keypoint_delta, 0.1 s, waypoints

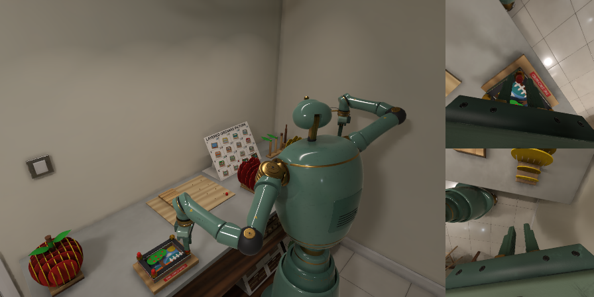R 713 663 1544, 0 100 0, 37 0 93, 18. L -166 849 837, 0 100 0, -12 0 -99, 26. Base. Camera 952, -1 44 90, 100 2 0

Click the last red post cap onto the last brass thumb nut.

R501500502497500497498501497 L520470540500500500500500500 B500500500
